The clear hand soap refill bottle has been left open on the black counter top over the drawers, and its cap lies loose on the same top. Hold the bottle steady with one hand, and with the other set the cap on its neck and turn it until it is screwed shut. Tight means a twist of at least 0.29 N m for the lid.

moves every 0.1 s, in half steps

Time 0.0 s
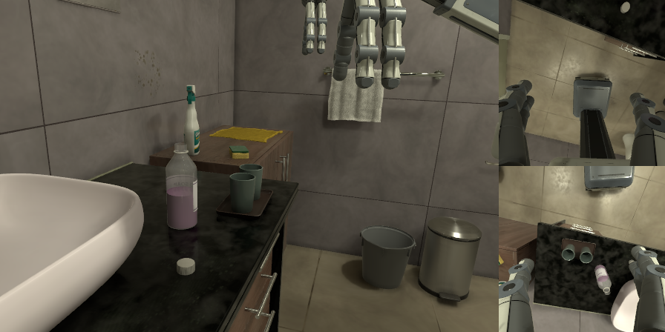C515 R533491464499600500498500400126t500425646i512574647m488574647e556442458 L528502352500600500501500600126t500575645i512426647m488426647e552450350

R502498499t500501500i500499500m500499500 L502498499t500499500i500501500m500501500
R498504492t500509500i500491500m500491500 L498500501501500504500t500491500i500509500m500509500
R491514482501500502500t500512500i500488500m500488500 L490502503501500510500t500488500i500512500m500512500
R481526470501500504500t500511499i500489499m500489499 L480508503501500518500t500489500i500511500m500511500
R473536460502500506500t500508499i500490499m500490499 L471512506500502525500t500499500i500500501m500500501
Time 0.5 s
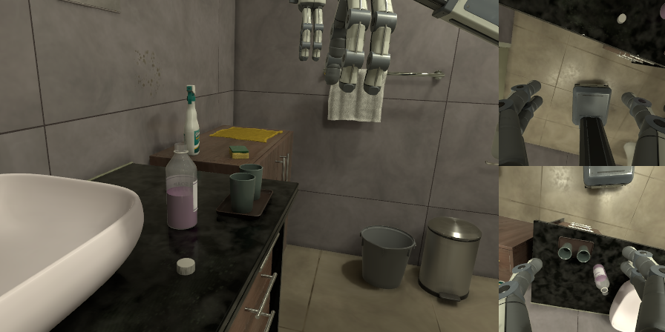C515 R530496460497600501498501400105t500438646i512560647m488560647e554444455 L525503352490600500501500600107t500563646i512438647m488438647e554451351

R464546450500498506500t500506500i500489500m500489500 L464516506500502531500t500495501i500504501m500504501
R460554443500498506500t500506500i500488500m500488500 L458518507502502537500t500500499i500502499m500502499
R457558439500500508500t500506500i500488500m500488500 L456520508502502539500t500498499i500502499m500502499
R457558439500500508500t500507500i500495500m500495500 L456520508502502539500t500499500
R459558439500498508500t500508500i500496500m500496500 L456520508502500539500t500491501i500505501m500505501
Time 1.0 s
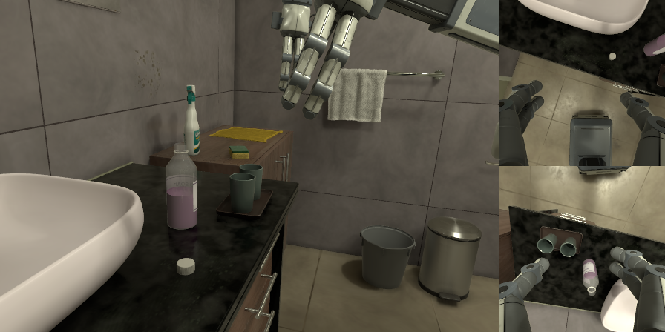C515 R518511444492600501499501400081t500448646i512546647m488546647e548457442 L512509355459591502503499600104t500561646i512440647m488440647e560460351

R459556439498498509500t500509500 L455520508502500539500t500498500i500502500m500502500
R459556439498500509500t500499500i500497500m500497500 L455520508502502537500t500494501i500507501m500507501
R457558439498500509500t500503500i500493500m500493500 L454520506502502537500t500504499i500498499m500498499
R457560441498498509500t500503500i500499500m500499500 L454522506502502539500t500504499
R459558441498498509500t500505500i500497500m500497500 L456522508502502539500
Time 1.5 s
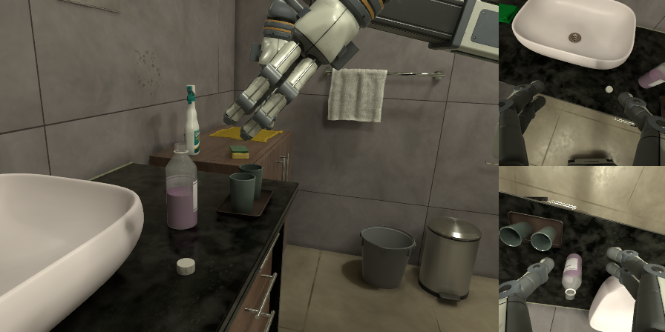C515 R505528428485599500500500400070t500454646i512541647m488541647e541471429 L498515357431572505505498600101t500560646i512441647m488441647e565474352

R459558441498500509500t500502500i500502500m500502500 L456522508502500539500
R457558441496500509500i500502500m500502500 L455520508502500539500i500499500m500499500
R457558441496498509500 L455520508502502539500
R459558441496498509500 L455520508500502539500
R459560441496498509500 L454520506500500537500
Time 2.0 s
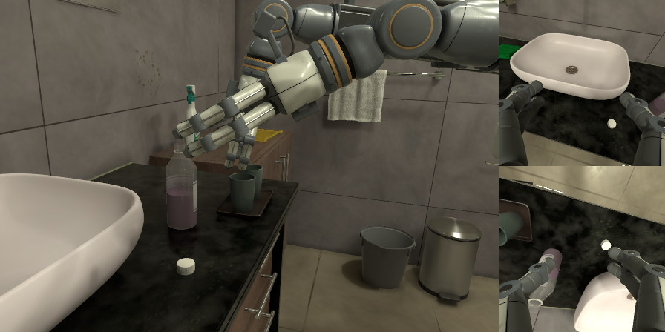C515 R493544412477597497501498400070t500455646i512543647m488543647e533485417 L485521359411544506506499600103t500561645i512440646m488440646e565492353

R459560441496498509500 L453520509502500537500
R458562443496500509500 L453522511502500539500
R460562444496498509500 L453522511502500539500
R466560451496498507500 L457520510502502537500
R472556458498498507500 L461516508501502533500
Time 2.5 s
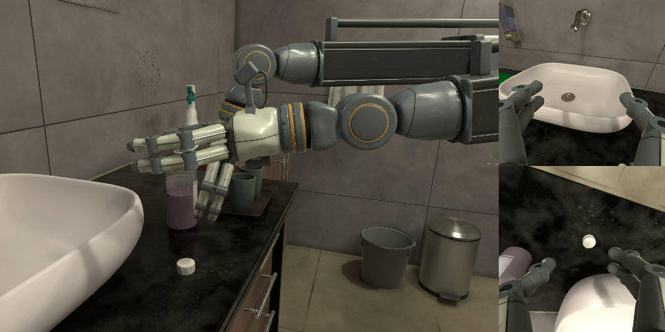C515 R482562397471595494502495400071t500455646i512543647m488543647e526501406 L472526362401512508508499600103t500561645i512440646m488440646e558512354

R479550468498500507500 L468512504501500527500
R485540477498500507500 L476510504501500520500
R491530484 L485506504500500516500
R495520491499498504500 L488504503501500512500
R497512497 L492502502
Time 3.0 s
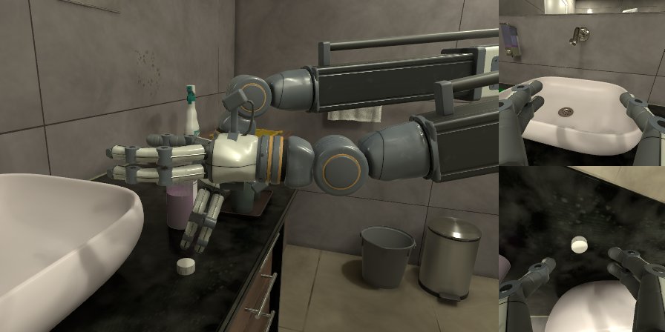C515 R478571392466594493504494400071t500455646i512543647m488543647e524511401 L466529363400497508508500600103t500561645i512440646m488440646e552524355

R499506498499500502500 L496500501499500504500
hold
hold
hold
hold
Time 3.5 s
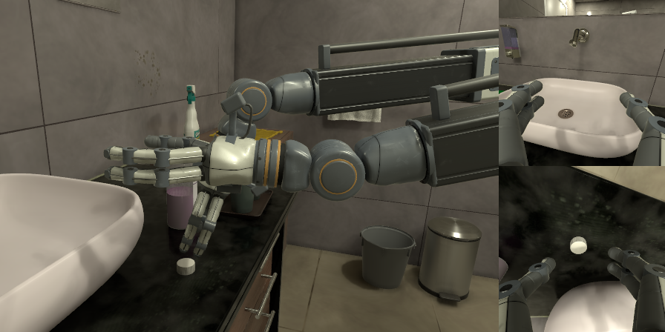C515 R478572392466594493503493400071t500455646i512543647m488543647e524512401 L466529363400495508508500600103t500561645i512440646m488440646e551525355

hold
R502494501 L504494501
hold
hold
hold
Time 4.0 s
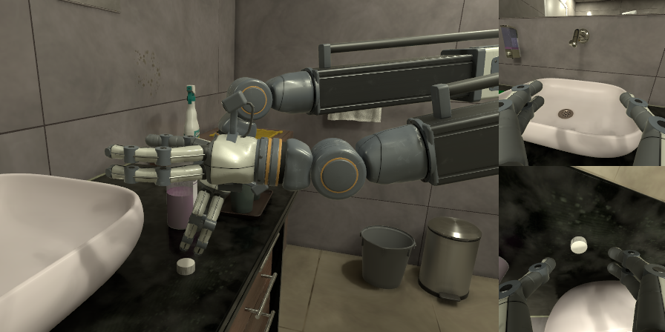C515 R478572392466594493503493400071t500455646i512543647m488543647e524512401 L466528363400495508508500600103t500561645i512440646m488440646e551525356

R499508502t500505500i500495500m500495500
R495518503 L502496499
R493530504501502502500t500505500i500495500m500495500
R493536504t500505500i500495500m500495500
R494536502t500505500i500495500m500495500
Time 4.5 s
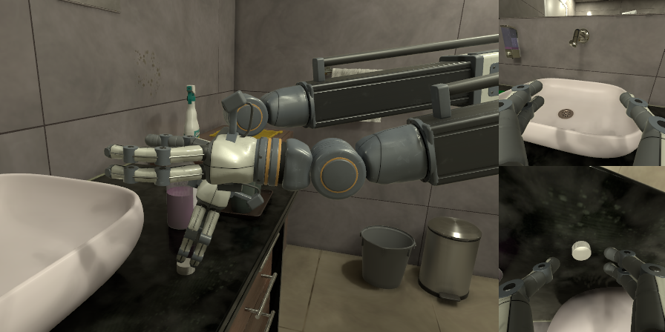C515 R476579393465593493502494400058t500462646i512537647m488537647e523517402 L466528363400495508508500600103t500561645i512440646m488440646e551525355

R496530501t500505500i500495500m500495500
R498522499t500505500i500495500m500495500
R498514499t500505500i500495500m500495500
Rt500505500i500495500m500495500
Rt500505500i500495500m500495500
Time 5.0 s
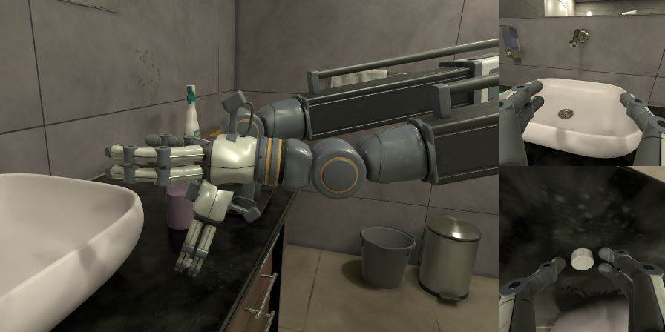C515 R475584393465593493503494400043t500469646i512530647m488530647e522522402 L466528363400495508508500600103t500561645i512440646m488440646e551525355

Rt500506500i500495500m500495500
Rt500506500i500495500m500495500
Rt500506500i500495500m500495500
Rt500506500i500495500m500495500
Rt500506500i500495500m500495500
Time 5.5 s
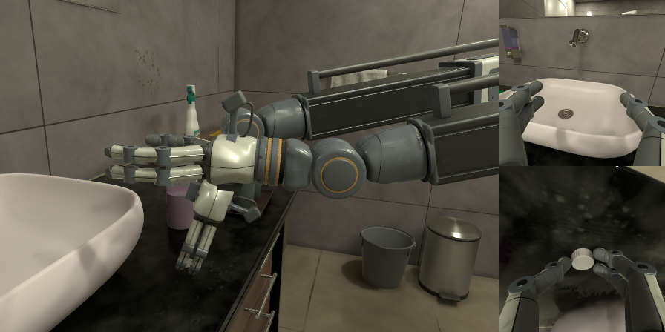C515 R475584393465593493503494400029t500477646i512523647m488523647e522522402 L466528363400495508508500600103t500561645i512440646m488440646e551525355

Rt500506500i500495500m500495500
Rt500506500i500495500m500495500
Rt500500499i500495500m500500499
Rt500503498i500498499m500497499
Rt500507497i500497498m500495498
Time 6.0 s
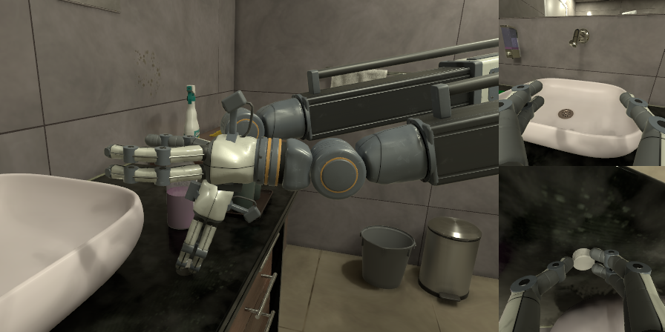C515 R475584393465593493503494400022t500481645i512519647m488521647e522522402 L466528363400495508508500600103t500561645i512440646m488440646e551525355

Rt500509498m500494499
Rt500507498i500496499
R505498503
R518498512t500506498i500494498m500494498
R536498526t500507498m500493498
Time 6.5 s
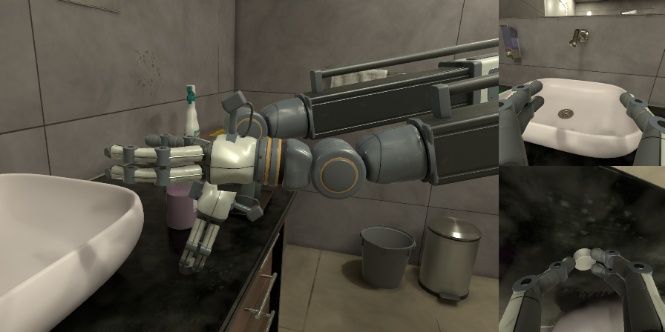C515 R477584395465593493503493400019t500483645i512519646m488520647e523522403 L466528363400495508508500600103t500561645i512440646m488440646e551525355

R557496541i500493498
R572496551t500508497
R569496550t500505498i500496499m500495498
R559498542
R541498530
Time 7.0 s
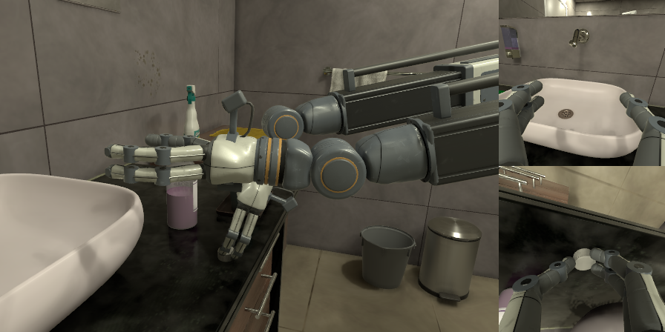C515 R494584406465593493503493400019t500483645i512518646m488520646e539522413 L466528363400495508508500600103t500561645i512440646m488440646e551525355

R526498520
R513498509
hold
hold
R500498500500500494500t500504499i500497499m500496499
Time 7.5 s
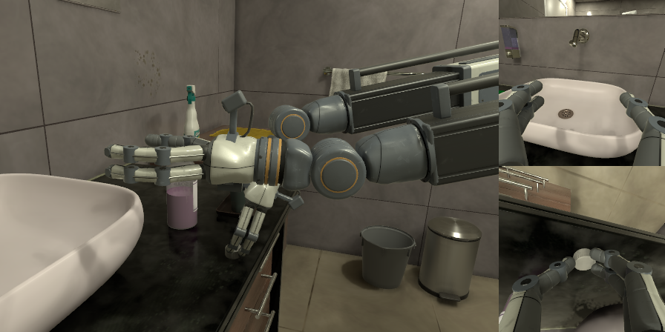C515 R496584408465593493503493400019t500483645i512518646m488520646e542522415 L466528363400495508508500600103t500561645i512440646m488440646e551525355

R499498498503500487500t500501500i500499500m500499500
R497500497506500476500t500499500i500501500m500501500
R497502497508500467500t500498500i500502500m500503500
R497504497507500465500t500497500i500503500m500504501
R497506497508500467500t500496500i500505500m500506501
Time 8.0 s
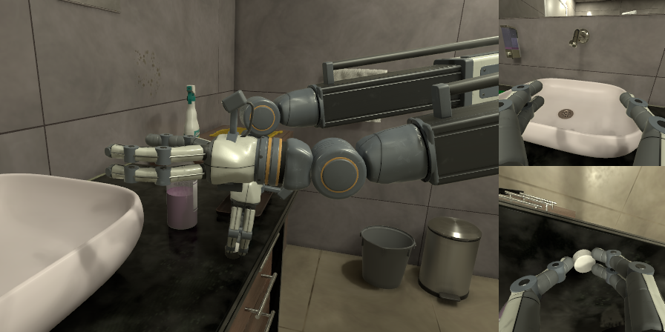C515 R495583407489599497501497400024t500480646i512521647m488521645e529519412 L466528363400495508508500600103t500561645i512440646m488440646e551525355

R499506498505500474500t500491500i500509500m500511502
R500506500505500482500i500508500m500511502
R501502502504500491500i500506500m500508501
Ri500501500m500499500
Ri500499500
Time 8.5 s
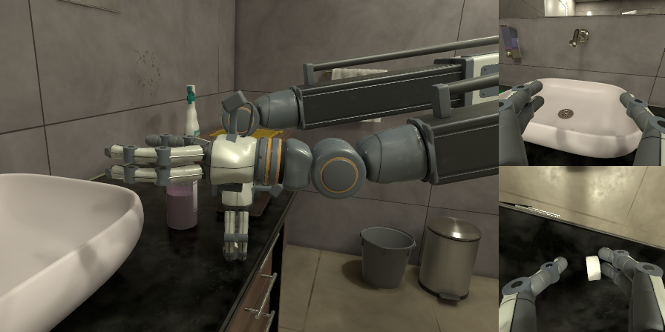C515 R495585407500600500501500400042t500471646i512530647m488531647e520520410 L466528363400495508508500600103t500561645i512440646m488440646e551525355

Ri500498500
hold
hold
Rm500499500
R502496499t500496500i500504500m500503500
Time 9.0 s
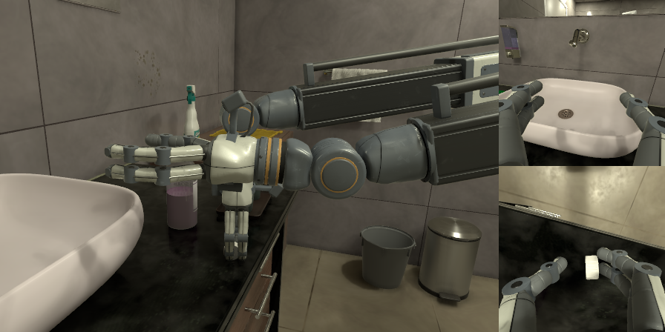C515 R495585407500600500501500400040t500471646i512528647m488529647e520519410 L466528363400495508508500600103t500561645i512440646m488440646e551525355

R503484495t500492500i500507500m500507500
R501472489i500507500
R501462479499500502500
R500460469499500504500
R501468465499500504500
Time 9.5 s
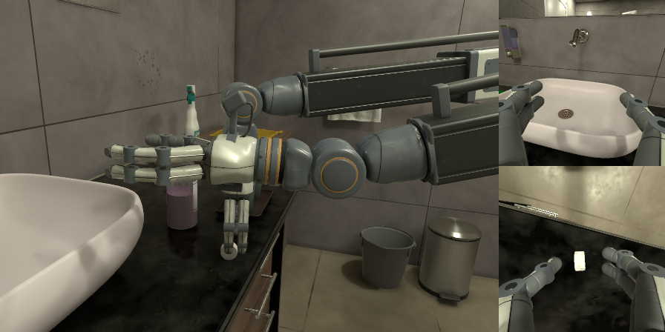C515 R495578403498600500501500400054t500464646i512535647m488535647e521514407 L466528363400495508508500600103t500561645i512440646m488440646e551525355

R501482465
R498492471
R498496478
R501496487
hold
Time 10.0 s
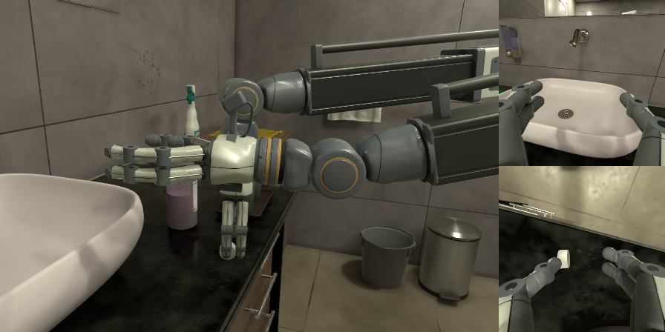C515 R494576396498600499501500400055t500464646i512535647m488535647e521512401 L466528363400495508508500600103t500561645i512440646m488440646e551525355

hold
hold
R494500500499500504500
R487504497500500506500
R491506496499500504500
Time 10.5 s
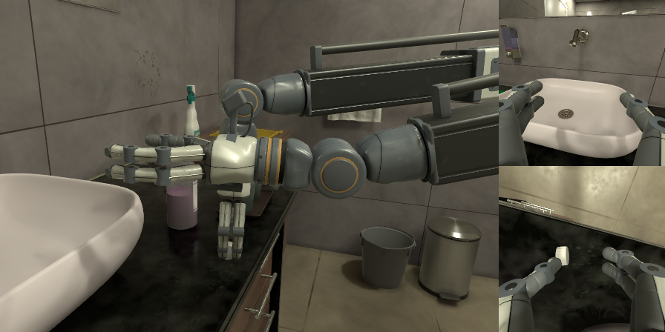C515 R492577396495600499501499400055t500464646i512535647m488535647e521512401 L466528363400495508508500600103t500561645i512440646m488440646e551525355

R498508499
R503504505
R503500512
R502498514
R502500514
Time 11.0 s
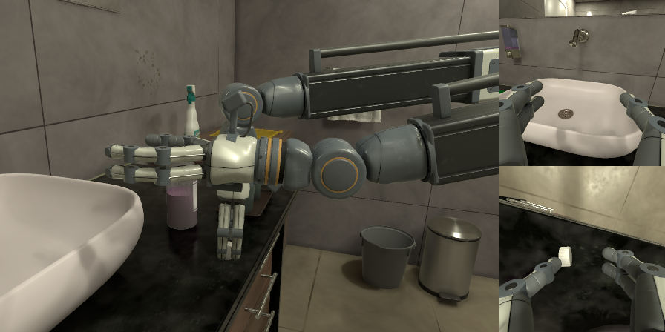C515 R492578398495600499501499400055t500464646i512535647m488535647e521514402 L466528363400495508508500600103t500561645i512440646m488440646e551525355

R502502514
R502502514
R502502514
R503504512
R503504510
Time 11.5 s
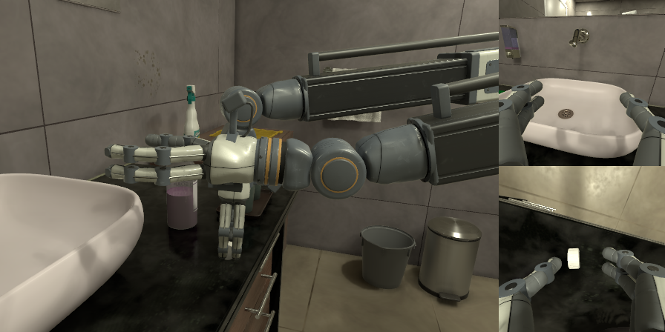C515 R493579401495600499501499400055t500464646i512535647m488535647e521515405 L466528363400495508508500600103t500561645i512440646m488440646e551525355

R502504508
R502504508
R502504506
R502496506
R502488508
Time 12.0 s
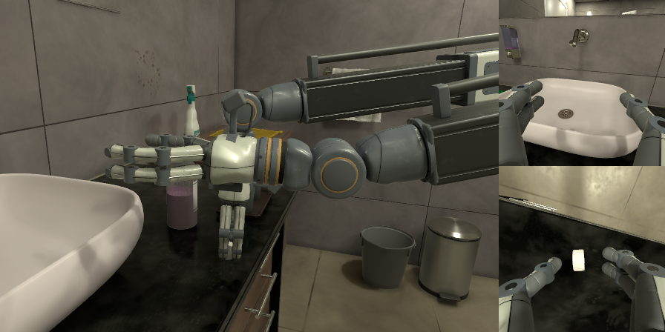C515 R493581403495600499501499400055t500464646i512535647m488535647e521516407 L466528363400495508508500600103t500561645i512440646m488440646e551525355

R501486518
R500488529501500498500
R500492531
R500494525501500498500
R502494514
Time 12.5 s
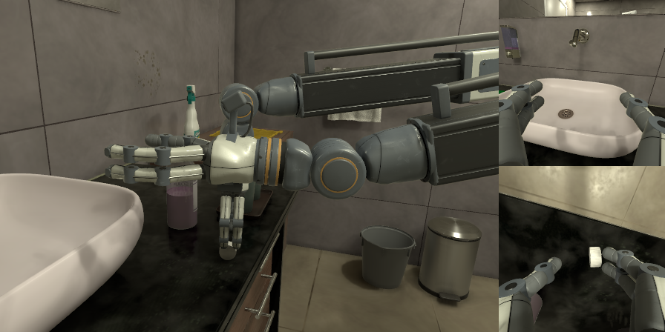C515 R492578409496600500501500400055t500464646i512535647m488535647e520514412 L466528363400495508508500600103t500561645i512440646m488440646e551525355

hold
hold
hold
R500504494
R497512488
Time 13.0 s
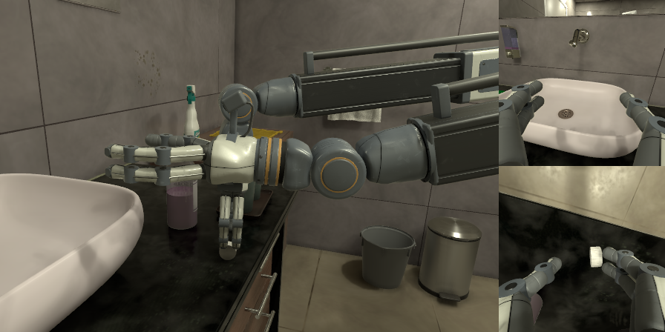C515 R492579409497600500501500400055t500464646i512535647m488535647e520515412 L466528363400495508508500600103t500561645i512440646m488440646e551525355

R497514490
R499512498
R502504506
R503494512
R502488516
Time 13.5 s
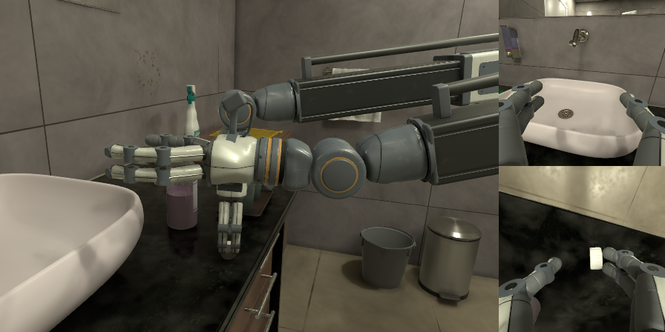C515 R492581409497600500501500400055t500464646i512535647m488535647e519517412 L466528363400495508508500600103t500561645i512440646m488440646e551525355

R503484518
R501484518
R501486518
R503490518
R504494514
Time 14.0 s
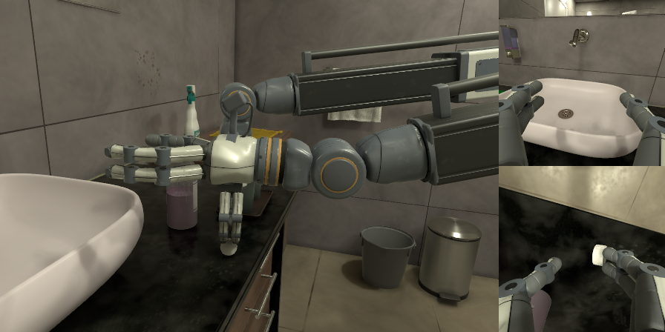C515 R492578414496600500501500400055t500464646i512535647m488535647e519514416 L466528363400495508508500600103t500561645i512440646m488440646e551525355

R501496498
R502498483
R501500475
R504500478
R503500487
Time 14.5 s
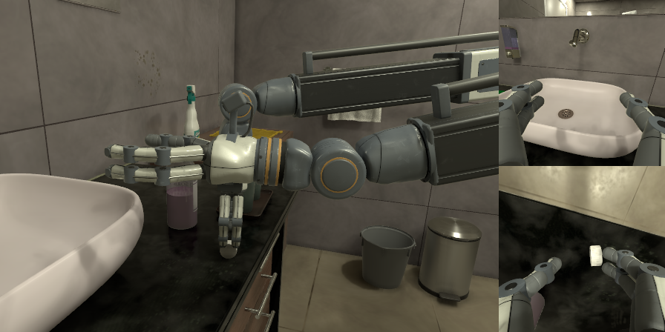C515 R492579410497600500501500400055t500464646i512535647m488535647e520515413 L466528363400495508508500600103t500561645i512440646m488440646e551525355

hold
hold
R502496501
hold
R502502499
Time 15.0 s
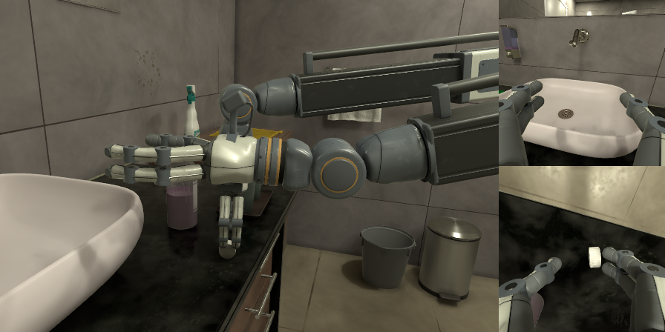C515 R492579410496600500501500400055t500464646i512535647m488535647e520515413 L466528363400495508508500600103t500561645i512440646m488440646e551525355

R501510498
R500512500
R500502506
R500490515
R501484520
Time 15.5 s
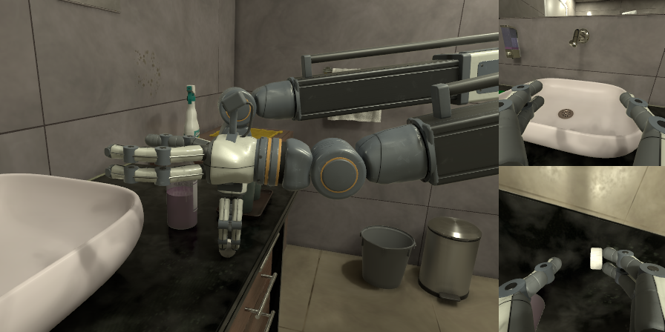C515 R492580411497600500501500400055t500464646i512535647m488535647e519516414 L466528363400495508508500600103t500561645i512440646m488440646e551525355

R502482524
R501486527
R501492527
R502496524
R502500524
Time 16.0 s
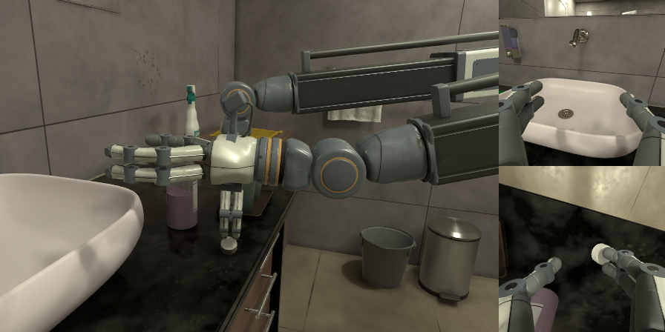C515 R492578419496600500501500400055t500464646i512535647m488535647e519514419 L466528363400495508508500600103t500561645i512440646m488440646e551525355

R501504520
R501502504
R501494479
R503492464
R502496462
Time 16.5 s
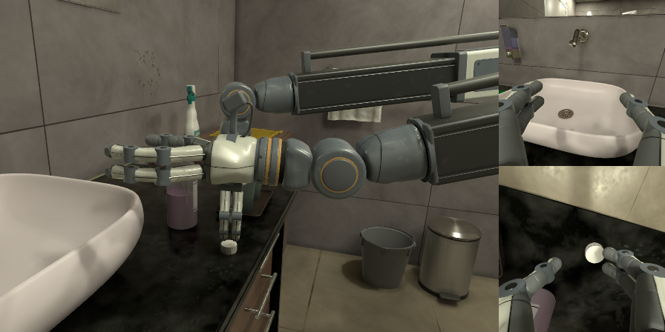C515 R492578415496600500501500400055t500464646i512535647m488535647e519514418 L466528363400495508508500600103t500561645i512440646m488440646e551525355

R503498472
R502498483
R502498491
hold
hold
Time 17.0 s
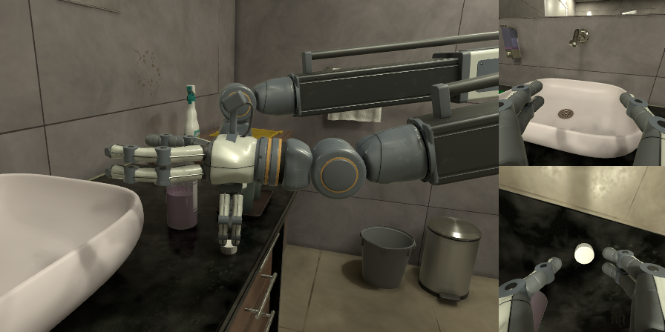C515 R492579412497600500501500400055t500464646i512535647m488535647e519514414 L466528363400495508508500600103t500561645i512440646m488440646e551525355

hold
R502508499499500498500t500505500i500495500m500495500
R503518497
R503522495t500505500i500495500m500495500
R501518498t500505500i500495500m500494500
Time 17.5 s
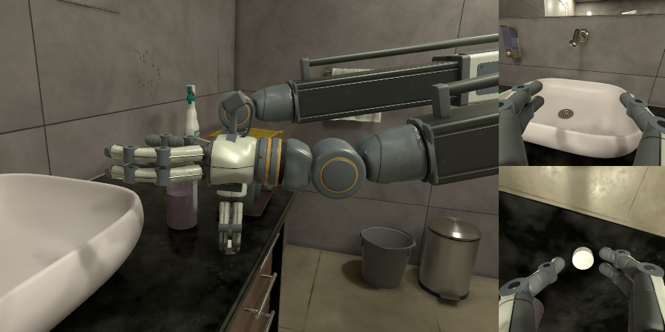C515 R492583411498600500501500400045t500469646i512531647m488531647e519517414 L466528363400495508508500600103t500561645i512440646m488440646e551525355

R502512499t500505500i500495500m500494500
R502506499t500505500i500495500m500494500
R502502499498500501500t500506500i500495500m500494500
Rt500505500i500495500m500494500
Rt500505500i500495500m500494500
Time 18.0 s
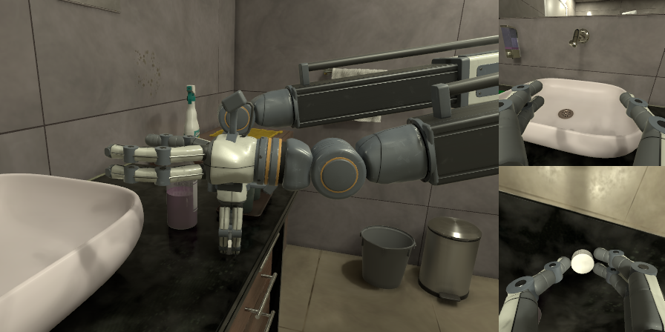C515 R492585411497600499501499400029t500477646i512523647m488522647e519520414 L466528363400495508508500600103t500561645i512440646m488440646e551525355

Rt500505500i500495500m500494500
Rt500501500i500495500m500499500
Ri500495500
Ri500495500
Rt500505498i500498499m500495498
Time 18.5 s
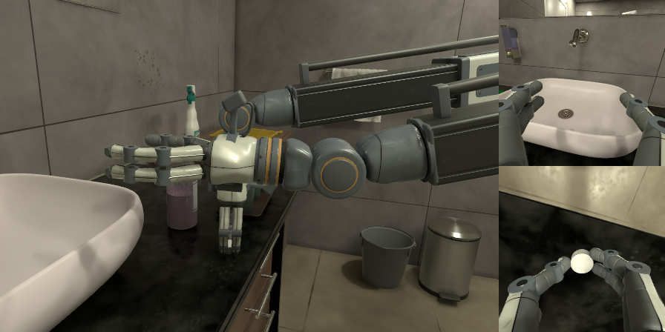C515 R492584411497600499501499400026t500477646i512518647m488521647e519519414 L466528363400495508508500600103t500561645i512440646m488440646e551525355

Rt500511496i500496498m500491497
Rt500513496i500494497m500490497
Rt500509497i500495498m500493498
R502498499t500502500i500498500m500498500
R502500499t500498500i500501500m500501500
